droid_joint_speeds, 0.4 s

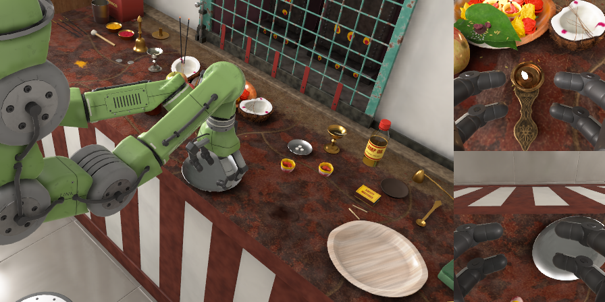R joints -1 -15 70 57 121 146 31, 493 -193 110, 0 0 -100, -2 100 0, 48, tips 18 -32 131, 18 32 131, -18 32 131, -18 -32 131. L joints -25 14 28 51 126 66 -58, 711 41 68, 74 20 -64, 26 -97 0, 44, tips 18 30 131, 18 -30 131, -18 -30 131, -18 30 131. Torso joints 665. Camera -97 -704 832, 60 49 -64, 69 -72 10

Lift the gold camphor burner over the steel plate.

[0.00, 0.00, -0.01, 0.00, 0.00, 0.00, 0.01, 0.62, 0.000, 0.000, 0.000, 0.000, 0.000, 0.000, 0.000, 0.000, 0.000, 0.000, 0.000, 0.000, 0.00, 0.02, -0.04, -0.02, 0.00, -0.05, 0.04, 0.70, 0.000, -0.015, 0.000, 0.000, 0.013, 0.000, 0.000, 0.013, 0.002, 0.000, -0.013, 0.000, 0.000]
